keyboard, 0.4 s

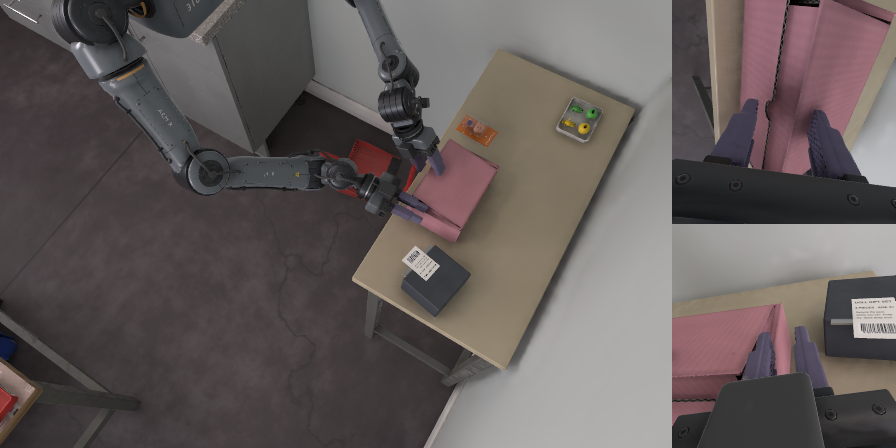R 158 1160 489, 88 18 -43, -44 2 -90, 22. L 191 1153 610, 44 84 -31, 70 -54 -48, 49. Base. Camera 2040, -3 93 37, 100 4 0

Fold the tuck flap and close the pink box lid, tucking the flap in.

L> a1 f22 w1 x1
